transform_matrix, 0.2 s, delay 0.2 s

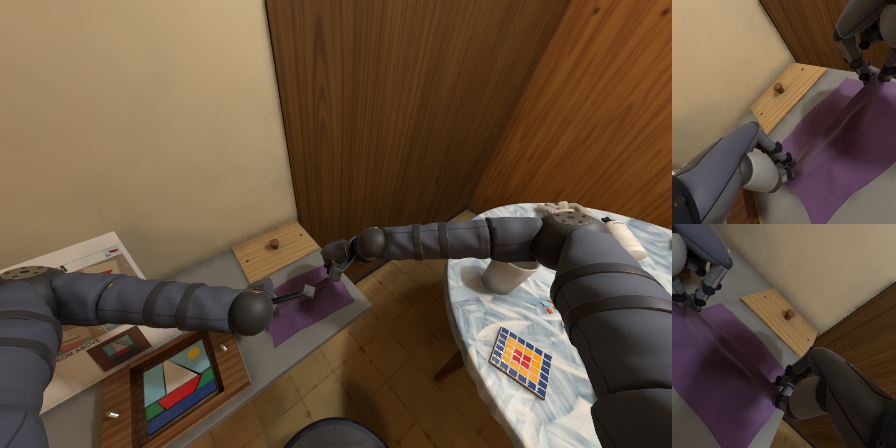R 525 5 59, 1 1 -100, 69 72 2, 0, tips 14 34 125, 25 48 125, 6 48 126, -10 43 56, -22 42 51. L 415 166 57, 1 1 -100, -93 -36 -1, 0, tips 14 -37 125, 23 -48 125, 6 -49 126, -10 -43 56, -22 -42 51. Base. Camera 134 -1 616, 73 0 -68, -1 -100 0
right matrix: -0.725 0.689 0.010 0.525 0.689 0.724 0.014 0.005 0.002 0.017 -1.000 0.059; gripper: 0.000; thumb: 0.014 0.034 0.125; index: 0.025 0.048 0.125; middle: 0.006 0.048 0.126; ring: -0.010 0.043 0.056; little: -0.022 0.042 0.051
left matrix: 0.360 -0.933 0.006 0.415 -0.933 -0.360 0.006 0.166 -0.004 -0.008 -1.000 0.057; gripper: 0.000; thumb: 0.014 -0.037 0.125; index: 0.023 -0.048 0.125; middle: 0.006 -0.049 0.126; ring: -0.010 -0.043 0.056; little: -0.022 -0.042 0.051
base: 0.000 0.000 0.000

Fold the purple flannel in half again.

right matrix: -0.725 0.689 0.010 0.542 0.689 0.725 0.010 0.017 -0.001 0.014 -1.000 0.104; thumb: 0.017 0.053 0.119; index: 0.022 0.041 0.123; middle: 0.006 0.040 0.122
left matrix: 0.360 -0.933 0.006 0.432 -0.933 -0.360 0.007 0.178 -0.004 -0.008 -1.000 0.103; thumb: 0.017 -0.055 0.119; index: 0.021 -0.040 0.122; middle: 0.005 -0.041 0.122; ring: -0.010 -0.044 0.056; little: -0.021 -0.042 0.051
